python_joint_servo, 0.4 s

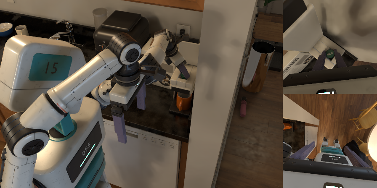R joints 164 -11 -122 52 -8 110 -124, 299 60 470, 0 0 -100, 0 -100 0, 128. L joints 133 -5 93 114 74 62 114, 314 607 237, 32 33 -89, 71 -70 0, 36. Torso joints 406. Camera 565 -436 1109, -31 66 -69, 92 38 -5
right.servo_j([2.865, -0.189, -2.123, 0.911, -0.145, 1.921, -2.166])
right.gripper.move(0.128)
left.servo_j([2.327, -0.090, 1.630, 1.986, 1.299, 1.075, 1.996])
left.gripper.move(0.036)
torso.move(0.406)

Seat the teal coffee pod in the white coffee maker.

right.servo_j([2.866, -0.188, -2.123, 0.913, -0.145, 1.920, -2.166])
left.servo_j([2.331, -0.096, 1.619, 1.979, 1.290, 1.084, 2.004])
left.gripper.move(0.047)
